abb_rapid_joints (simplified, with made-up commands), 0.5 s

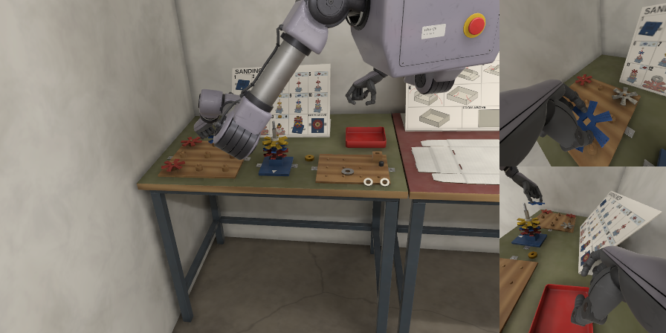R joints 31 -5 71 35 -92 -35, 551 -97 918, -34 22 -91, 63 77 -5, 20, tips 15 22 108, 23 71 109, 5 44 74, -11 40 66, -27 38 59. L joints -10 40 102 26 -50 57, 473 468 917, 21 -34 -92, -80 -60 4, 18, tips 14 -23 124, 22 -67 125, 5 -44 64, -12 -41 57, -27 -39 52. Torso joints 553. Base. Camera -851 521 1494, 88 -10 -47, -17 -98 -10
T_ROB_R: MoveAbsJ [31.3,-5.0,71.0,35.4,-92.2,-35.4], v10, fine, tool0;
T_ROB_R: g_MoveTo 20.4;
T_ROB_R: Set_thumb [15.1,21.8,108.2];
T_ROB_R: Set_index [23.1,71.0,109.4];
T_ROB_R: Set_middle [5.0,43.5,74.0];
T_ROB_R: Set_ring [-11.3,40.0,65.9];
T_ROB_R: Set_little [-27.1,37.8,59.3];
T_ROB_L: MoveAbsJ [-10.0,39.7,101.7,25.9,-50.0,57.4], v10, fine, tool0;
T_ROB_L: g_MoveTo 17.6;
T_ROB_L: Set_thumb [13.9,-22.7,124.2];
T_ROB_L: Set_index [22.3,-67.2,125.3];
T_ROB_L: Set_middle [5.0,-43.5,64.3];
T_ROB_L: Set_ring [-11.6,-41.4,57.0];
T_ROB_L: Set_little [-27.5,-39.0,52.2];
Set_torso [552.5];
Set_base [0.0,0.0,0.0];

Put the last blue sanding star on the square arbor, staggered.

T_ROB_R: MoveAbsJ [31.3,-5.0,71.1,35.3,-92.2,-35.4], v10, fine, tool0;
T_ROB_R: Set_thumb [15.0,21.5,108.2];
T_ROB_R: Set_index [23.5,71.9,109.1];
T_ROB_R: Set_middle [5.0,43.7,73.8];
T_ROB_R: Set_ring [-11.5,40.0,65.7];
T_ROB_R: Set_little [-27.1,37.8,59.4];
T_ROB_L: MoveAbsJ [-9.2,16.6,124.4,2.1,-76.0,60.5], v300, fine, tool0;
T_ROB_L: g_MoveTo 2.8;
T_ROB_L: Set_thumb [16.9,-38.7,120.2];
T_ROB_L: Set_index [20.3,-51.2,120.3];
T_ROB_L: Set_middle [5.0,-44.3,63.1];
T_ROB_L: Set_ring [-11.5,-41.3,57.0];
T_ROB_L: Set_little [-27.4,-39.6,50.9];
Set_base [-0.2,0.3,0.0];
